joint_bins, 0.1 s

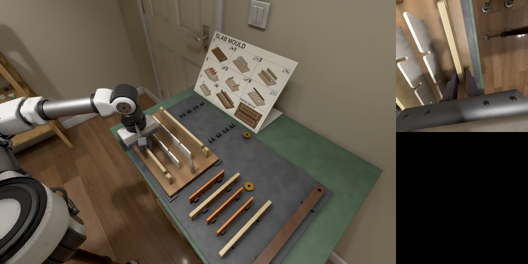R joints -105 96 83 136 81 91 59, 506 202 69, 0 1 -100, -100 0 0, 19. Torso joints 602. Base. Camera 412 -240 596, 40 53 -74, 77 -64 -4

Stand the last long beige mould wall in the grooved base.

128 128 128 128 128 128 128 49 128 128 128 128
